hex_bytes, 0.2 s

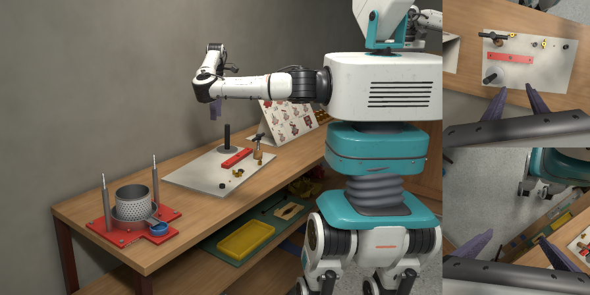R 664 294 1429, 0 100 0, -100 0 -3, 128. L -22 439 1530, 0 100 -1, -29 -1 -96, 52. Base. Camera 645, 0 36 93, 100 0 0

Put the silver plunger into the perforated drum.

8008008008008008000008655AA83181280E8DD9DC800800800
